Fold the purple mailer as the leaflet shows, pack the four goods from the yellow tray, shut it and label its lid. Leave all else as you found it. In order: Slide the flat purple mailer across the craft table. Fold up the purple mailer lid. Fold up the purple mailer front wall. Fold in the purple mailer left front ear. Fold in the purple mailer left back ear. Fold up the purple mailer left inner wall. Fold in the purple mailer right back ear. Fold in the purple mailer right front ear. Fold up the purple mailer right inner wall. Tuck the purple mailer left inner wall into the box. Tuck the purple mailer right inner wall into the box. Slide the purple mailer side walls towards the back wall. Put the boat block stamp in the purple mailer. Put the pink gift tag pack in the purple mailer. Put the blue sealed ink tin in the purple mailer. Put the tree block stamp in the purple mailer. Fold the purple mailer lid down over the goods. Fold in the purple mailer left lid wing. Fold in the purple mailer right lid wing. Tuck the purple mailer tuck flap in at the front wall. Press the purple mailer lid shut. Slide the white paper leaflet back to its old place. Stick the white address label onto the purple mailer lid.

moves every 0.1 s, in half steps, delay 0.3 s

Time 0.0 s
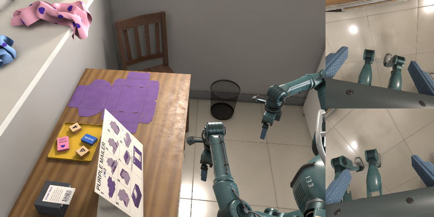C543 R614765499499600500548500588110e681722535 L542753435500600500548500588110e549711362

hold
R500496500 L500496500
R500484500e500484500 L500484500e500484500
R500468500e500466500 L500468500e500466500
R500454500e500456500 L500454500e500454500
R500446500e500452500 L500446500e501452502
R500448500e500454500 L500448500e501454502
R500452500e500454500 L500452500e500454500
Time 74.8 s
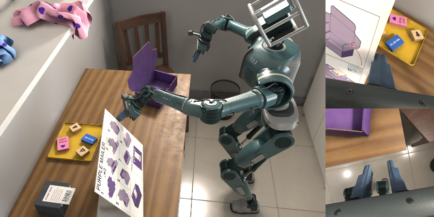C543 R540753629466594505513500599028e592728690 L440755503426564480475500597000e544713475

L503500428
L505500428
L505500426
L505500428
L504500438
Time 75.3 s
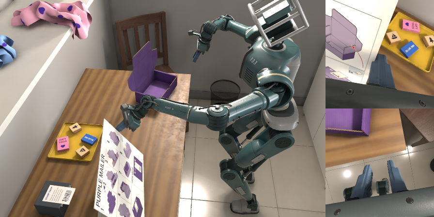C543 R540753629466594504513500599028e592728690 L441755486426564480475500597000e549713466

L504500450e514496484
L502502470
hold
hold
hold
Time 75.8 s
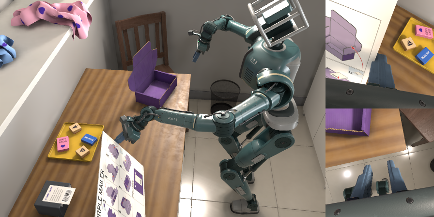C543 R540753629466594505513500599028e592728690 L442755469426564481475500597000e554714459

L528476518
L558456532502498498510
L592452519504492494508
L616468497508486486515
L630484475512482480500e576490441
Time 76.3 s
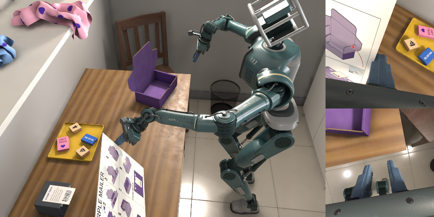C543 R540753629466594505513500599028e592728690 L444754469426565480474500597000e556713458

L640492463514480476515e584494443
L644496457516478474500e586502449
L646496457516478474509e588510455
L644496457514478474500
L646496459514478472509
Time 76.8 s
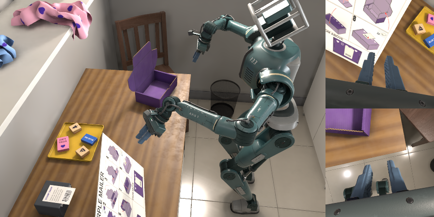C543 R540753629466594504513500599028e592728690 L474746467438575477462497593024e573709443

L644496459516478472500
L646496459516476474509
L648494459514476474500
L636494463514480474500
L586496477510486482500
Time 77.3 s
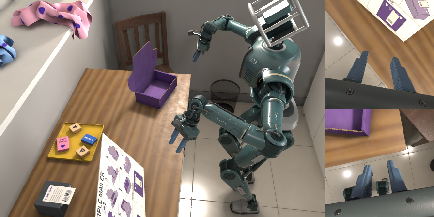C543 R540753629466594504513500599028e592728690 L511745455461589477444497583042e596714433

L532500492
hold
hold
hold
B501501495
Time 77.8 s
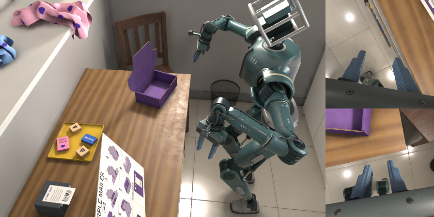C543 R540753629466594505513500599028e592728690 L537744447479596481432499573050e612720431

L500500500 B502504486
B504507475
B505509464
B507511455
B508513447
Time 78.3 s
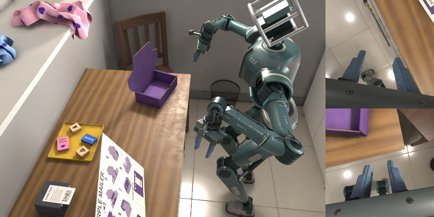C543 R541753631466594505515500599028e594728690 L534744449479596482434500575050e610720431

B510515439
B511517432
B512518426
B512519422
B513520419
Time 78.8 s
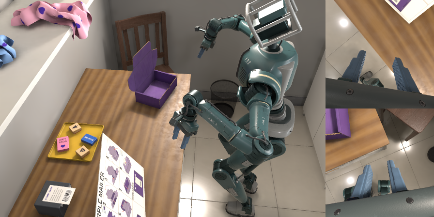C543 R550753641468594512534500594028e611728689 L509744464476596486449500586050e582720431

B513520418
B513520419
B513520418
B513520420
B512518424
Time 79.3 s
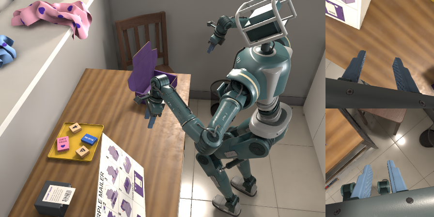C543 R567753653472594520559500581028e640728682 L477744495473596493476500597050e539720443

B511517430
B510516437
B509514444
B507512453
B506509462
